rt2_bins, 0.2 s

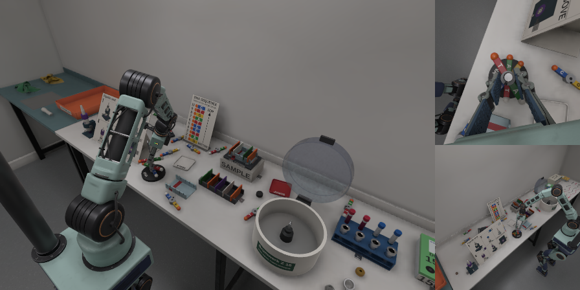R 451 322 936, -14 40 -91, 84 54 10, 29. Base. Camera -105 -487 1687, 66 47 -58, 60 -80 2

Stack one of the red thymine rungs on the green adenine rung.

0 128 128 114 128 128 128 220 128 128 128
